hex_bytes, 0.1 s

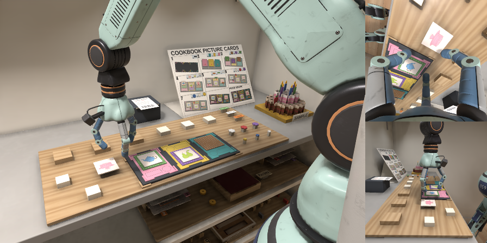R -168 369 598, 1 100 0, -51 1 86, 69, tips 0 -43 147, 37 22 146, -37 21 146. Base. Camera 460, 1 44 90, 100 -2 0

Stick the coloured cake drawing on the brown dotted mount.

89882684B7F97FC80F81C800800800800800800800800800800800800
